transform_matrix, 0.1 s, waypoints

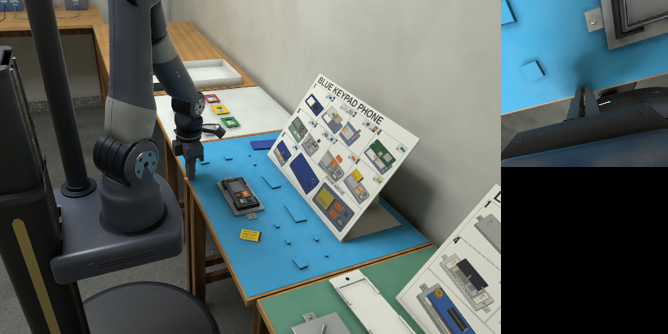R 237 121 815, 0 0 -100, 2 -100 0, 6. Base. Camera -4 -788 1460, 36 76 -55, 92 -39 7
matrix: 1.000 0.015 0.003 0.237 0.015 -1.000 0.000 0.121 0.003 0.000 -1.000 0.815; gripper: 0.006
base: 0.000 0.000 0.000

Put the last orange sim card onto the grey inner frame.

matrix: 1.000 0.014 0.004 0.231 0.014 -1.000 0.000 0.122 0.004 0.000 -1.000 0.818; gripper: 0.022
base: 0.000 -0.001 0.000
